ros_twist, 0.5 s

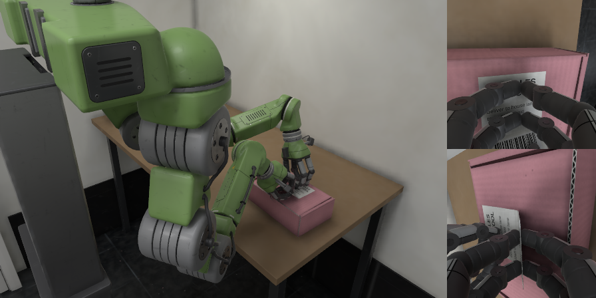R 542 -2 884, 67 3 -74, -74 4 -67, 0, tips 18 -6 146, 18 4 146, -18 5 146, -18 -6 147. L 612 -4 880, -1 -37 -93, 0 -93 37, 0, tips 18 6 146, 18 -8 146, -18 -6 146, -18 7 146. Base. Camera -160 -624 1541, 52 70 -49, 81 -59 0

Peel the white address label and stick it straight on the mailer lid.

right_twist: {linear: {x: 0.002, y: 0.000, z: 0.003}, angular: {x: 0.00, y: 0.00, z: 0.00}}
right_gripper: {position: 0.001}
right_thumb: {thumb_x: 0.000, thumb_y: -0.032, thumb_z: 0.017}
right_index: {index_x: 0.000, index_y: 0.051, index_z: 0.029}
right_middle: {middle_x: 0.000, middle_y: 0.051, middle_z: 0.029}
right_ring: {ring_x: 0.000, ring_y: -0.054, ring_z: 0.030}
left_twist: {linear: {x: -0.001, y: 0.001, z: -0.041}, angular: {x: 0.00, y: 0.00, z: 0.00}}
left_gripper: {position: 0.000}
left_thumb: {thumb_x: 0.000, thumb_y: 0.000, thumb_z: 0.000}
left_index: {index_x: 0.000, index_y: -0.002, index_z: 0.000}
left_middle: {middle_x: 0.000, middle_y: 0.000, middle_z: 0.000}
left_ring: {ring_x: 0.000, ring_y: 0.000, ring_z: 0.000}
cmd_vel: {linear: {x: 0.000, y: 0.000}, angular: {z: 0.000}}
